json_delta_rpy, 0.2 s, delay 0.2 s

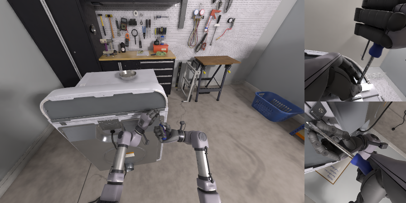R 562 -18 957, 0 59 81, 0 81 -59, 18, tips 6 9 122, 22 42 67, 5 42 66, -11 36 63, -26 35 58. L 697 -33 903, 70 -71 -4, -3 3 -100, 6, tips 16 -37 124, 22 -62 125, 5 -56 126, -11 -37 59, -27 -36 54. Base. Head 0 40. Camera 243 1 1385, 76 0 -64, 0 -100 0

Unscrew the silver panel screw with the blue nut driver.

{"right": {"position": {"x": 3.5, "y": -27.9, "z": -1.8}, "rotation": {"roll": 23.6, "pitch": 2.7, "yaw": 0.7}, "grip": 0.17, "index": {"index_x": -0.1, "index_y": -1.7, "index_z": -2.0}, "middle": {"middle_x": 0.0, "middle_y": 0.1, "middle_z": -3.7}, "little": {"little_x": 0.4, "little_y": -0.6, "little_z": -1.5}}, "left": {"grip": 0.03}}
